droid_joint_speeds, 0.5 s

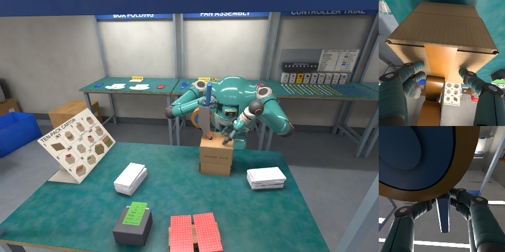R joints 89 41 -47 131 -17 -84 -26, 566 -15 389, 94 22 24, -22 97 -4, 16, tips 0 -16 144, 12 17 146, -12 17 147. L joints 84 47 -19 95 -91 97 71, 555 87 206, 7 -58 -81, 97 22 -7, 67, tips 0 42 146, 12 -42 146, -12 -41 147. Torso joints 376. Base. Camera 1481 287 765, -81 -36 -46, -40 92 -1

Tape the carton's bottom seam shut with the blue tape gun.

[0.04, -0.09, -0.04, -0.04, -0.04, -0.05, -0.02, 0.99, 0.000, 0.000, 0.000, 0.000, 0.000, 0.000, 0.000, 0.000, 0.000, 0.00, 0.00, 0.00, 0.00, 0.00, 0.00, 0.00, 0.48, 0.000, -0.005, 0.000, 0.000, 0.000, 0.000, 0.000, 0.000, 0.000, 0.000, 0.000, 0.000, 0.000]
